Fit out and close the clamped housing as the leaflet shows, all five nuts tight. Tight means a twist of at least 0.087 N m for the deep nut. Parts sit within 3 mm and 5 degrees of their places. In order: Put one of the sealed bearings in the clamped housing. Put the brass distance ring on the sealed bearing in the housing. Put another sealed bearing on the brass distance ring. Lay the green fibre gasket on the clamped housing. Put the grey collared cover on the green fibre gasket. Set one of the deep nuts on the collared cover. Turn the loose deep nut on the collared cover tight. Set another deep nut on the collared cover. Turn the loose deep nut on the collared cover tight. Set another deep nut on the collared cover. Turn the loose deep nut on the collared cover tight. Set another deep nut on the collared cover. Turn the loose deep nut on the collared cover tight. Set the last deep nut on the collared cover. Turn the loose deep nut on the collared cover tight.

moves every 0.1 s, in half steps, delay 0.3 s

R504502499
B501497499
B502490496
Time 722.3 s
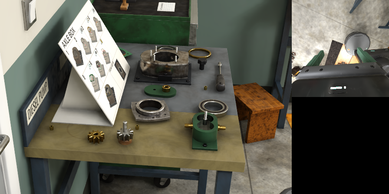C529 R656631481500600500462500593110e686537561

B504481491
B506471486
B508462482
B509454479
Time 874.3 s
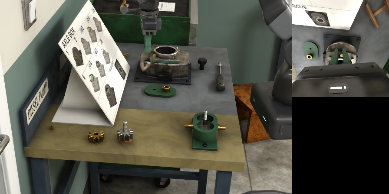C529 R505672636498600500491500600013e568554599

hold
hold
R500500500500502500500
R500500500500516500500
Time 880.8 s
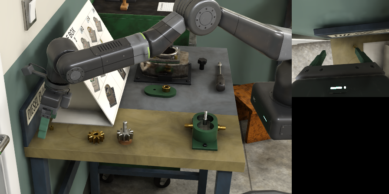C529 R432682521473596503510500599097e536602540

R501496504
hold
hold
hold
hold
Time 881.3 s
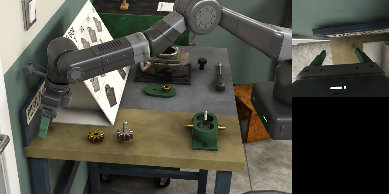C529 R432682522472596503510500599097e536601540

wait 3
R502504510
R502512518
R501524522
R501532522
R501532514
R501526506
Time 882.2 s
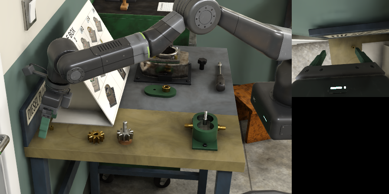C529 R432684524472596503510500599097e535602542

R502518502
R502512502
R502506502
hold
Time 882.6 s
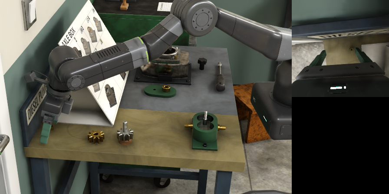C529 R432691526473596503510500599097e534604542

R502498502500500500460
R502498502500500500460
R502498502500500500460
R502498502500500500460
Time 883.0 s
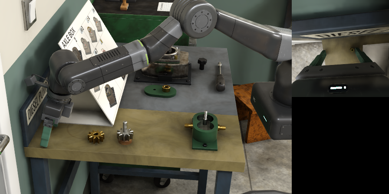C529 R432692526473596503510500599097e534604542

R500498502500500500460
R500498502500500500460
R502498502500500500460
R502496502500500500460
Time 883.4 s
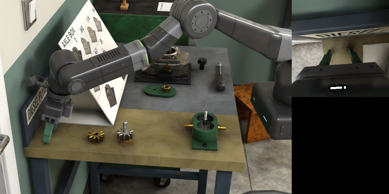C529 R432692526473596503510500599057e534605542

R502496502500500500462
hold
hold
hold
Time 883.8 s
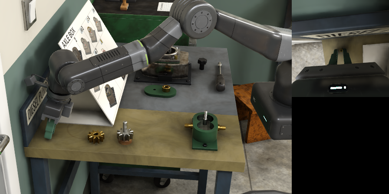C529 R432692526473596503510500599017e534605542

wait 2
R502496502
R502484502
R502466498
R503438485
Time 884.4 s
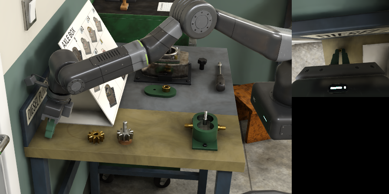C529 R432692526473596503510500599009e534605542

R506416470498498500500
R508406460500496500500
R513406456500494500500
R542420469500490500500
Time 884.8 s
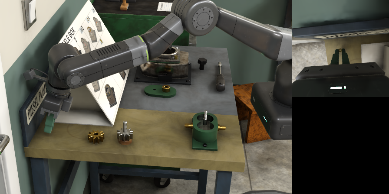C529 R432680523473596503510500600009e536600541

R573440487500488500500
R595464504500488500500
R603488521500488500500
R600498540500488500500
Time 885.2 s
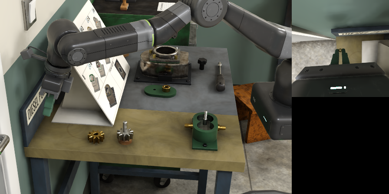C529 R439664516472596501504500600009e545586540

R594500556500488498500
R582500570500486498500
R574500580500486498500
R566498588500488498500
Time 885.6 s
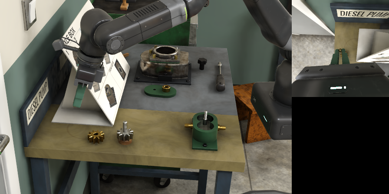C529 R462662523472596498493500600009e559565546

R558498592500488500500
R554498593502488500500
R553498595502488500500
R553498595500488500500
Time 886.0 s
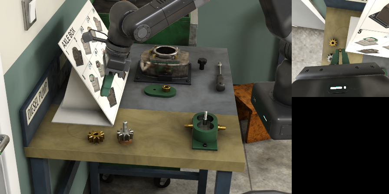C529 R477662542472596495483501599009e569554557

R553498595500488500500
R552498593500486500500
R552500593502486500500
R553500595502488500500
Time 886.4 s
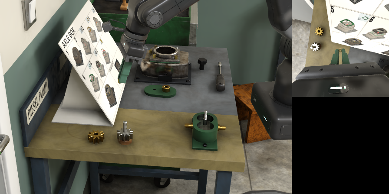C529 R487662560473596493475500597009e577547568

R553500595500488498500
R554498593500488498500
R554498593502488500500
R552498593502486500500
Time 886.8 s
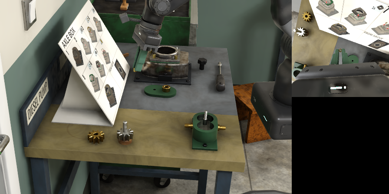C529 R498662581474596490465500594009e583544578

R552500593502486500500
R552498593500488500500
R552498593500488500500
R552500593502488500500
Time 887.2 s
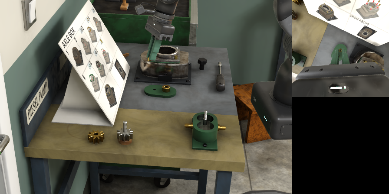C529 R511662605475596487455500589009e588542587

R552500593502490500500
R552500591502494500500
R549502586500496498500
R542504573
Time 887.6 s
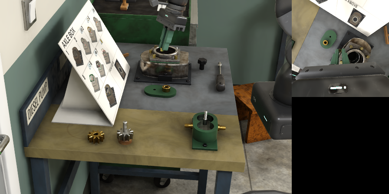C529 R522662626476596485447500585009e591541595

R533506558502498500500
R522508538
R515510521
R506508509
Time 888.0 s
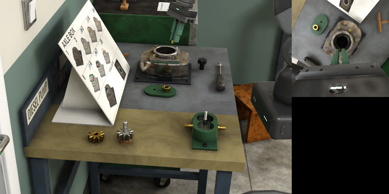C529 R531663643477596484445500584009e592542603

R502504502
hold
R502500498
hold
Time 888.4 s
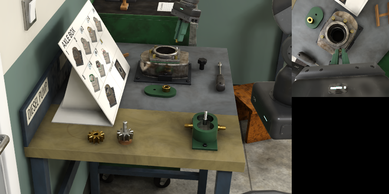C529 R533665646477596485445500584009e591543605

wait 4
R501498496
hold
hold
R500500498
hold
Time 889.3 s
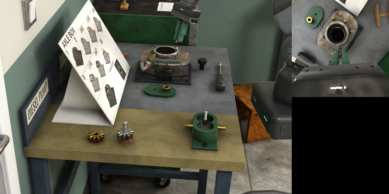C529 R533665646477596485445500584009e591543605

hold
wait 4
R504508497
R504520497
R502524498
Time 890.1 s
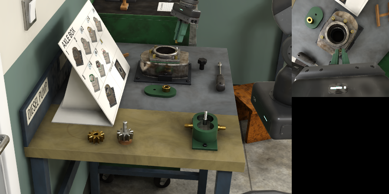C529 R532665646477596485445500584009e591543605

R502520498
R502516498
R502512498
R502506498
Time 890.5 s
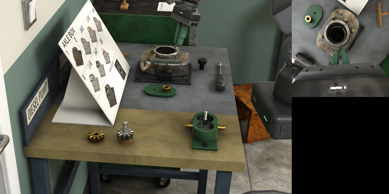C529 R533669645477596485445500584009e589545607

hold
hold
R502502498500500500510
R502502498500500500504
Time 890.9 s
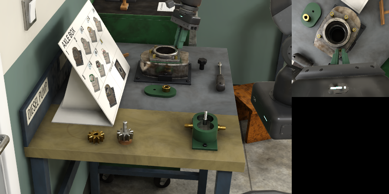C529 R533671645477596485445500584009e588545608

hold
R500500498
hold
hold
R502498500505500493500
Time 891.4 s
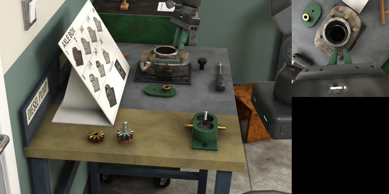C529 R533672645477596485445500584013e587545608

R504500499512500481500
R504500499519500472500
R504500499520500469500
R504498497515500476500
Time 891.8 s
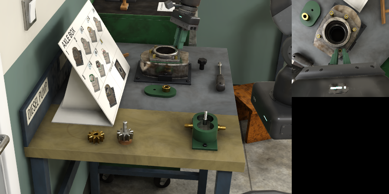C529 R533672646486599491445500584013e586546606

R504498491
R511498494
R524500499
R524500509500500500500
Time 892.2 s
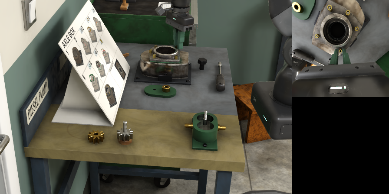C529 R533672645500600500445500584014e582547603

R508498519
R487498515
R476500495
R485500479
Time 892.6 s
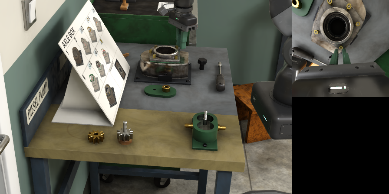C529 R535672648500600500445500584013e583546604

R494498473
R505498474
R521500493
R524500507
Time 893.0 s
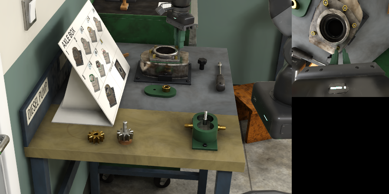C529 R533671645500600501445500584014e582547603

R508500519
R487498515
R479500496
R488500480
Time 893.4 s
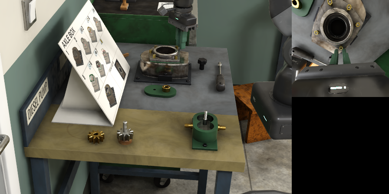C529 R535672648500600500445500584013e583546604

R494500473
R503500475
R521500493
R524500507
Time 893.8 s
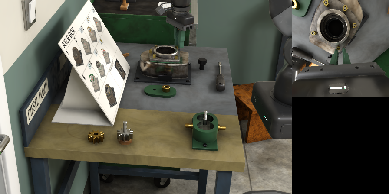C529 R534672646500600500445500584013e582547603

R510500518
R489498515
R479498496
R486498481
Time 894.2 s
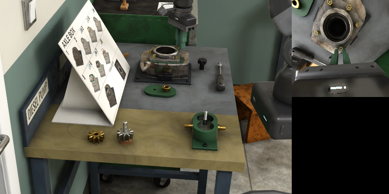C529 R535672648500600500445500584013e583546604

R494498473
R503498477
R522500495
R524500509
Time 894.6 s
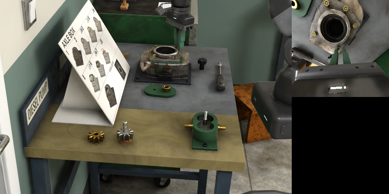C529 R533671645500600501445500584014e582547603

R510500520
R489498515
R479500496
R488500480
